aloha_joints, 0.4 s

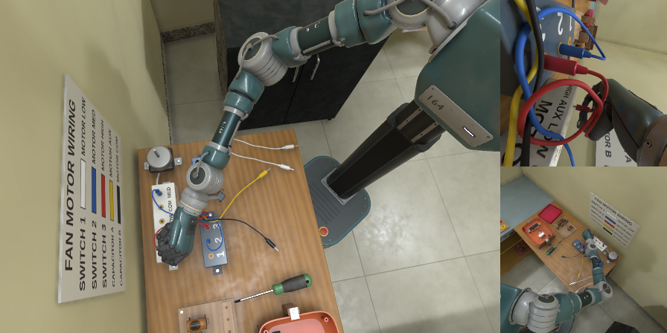R joints 31 37 -52 74 -20 -4 4, 690 -185 81, 85 -25 -46, 34 93 12, 0, tips 17 36 106, 19 56 108, 6 45 63, -10 43 56, -22 42 51. Torso joints 825. Base. Camera 578 -34 865, -25 -22 -94, -77 64 6
[0.544, 0.652, -0.902, 1.290, -0.356, -0.074, 0.063, 0.00, 0.017, 0.036, 0.106, 0.019, 0.056, 0.108, 0.006, 0.045, 0.063, -0.010, 0.043, 0.056, -0.022, 0.042, 0.051, 0.825, 0.000, 0.000, 0.000]

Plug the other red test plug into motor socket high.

[0.558, 0.674, -0.924, 1.321, -0.339, -0.095, 0.071, 0.05, 0.018, 0.032, 0.106, 0.018, 0.061, 0.108, 0.006, 0.043, 0.073, -0.010, 0.040, 0.062, -0.021, 0.040, 0.056, 0.825, 0.000, 0.000, 0.000]
